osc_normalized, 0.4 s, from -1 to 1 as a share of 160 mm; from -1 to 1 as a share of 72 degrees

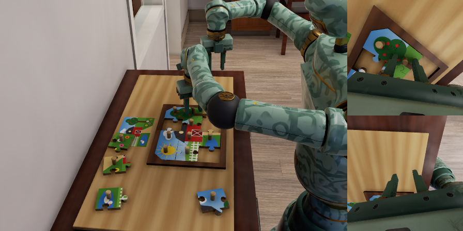R 435 -302 1027, -1 0 -100, -96 -26 1, 38. L 504 -110 959, 4 -11 -99, -91 -41 1, 38. Base. Camera 399 927 1655, 14 -81 -57, -99 -14 -5

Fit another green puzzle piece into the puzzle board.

[0.000, 0.000, 0.000, 0.000, 0.000, 0.000, 0.30, 0.114, 0.157, 0.245, 0.035, 0.008, -0.112, 0.30, 0.000, 0.000, 0.000]
